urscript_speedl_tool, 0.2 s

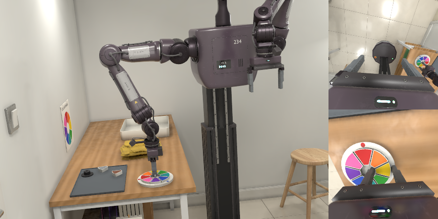R -99 653 1606, 0 100 0, -5 0 100, 51. L 376 276 1449, 0 100 0, -99 0 -16, 110. Base. Camera 678, -2 22 97, 100 8 0

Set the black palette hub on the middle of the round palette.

speedl(in_tool([0.002, 0.002, -0.121, -0.01, 0.00, -0.04]), a=5) # right
rq_move(153) # right
speedl(in_tool([0.000, 0.000, 0.000, 0.00, 0.00, 0.00]), a=5) # left
rq_move(0) # left
set_base([0.000, 0.000, 0.00])
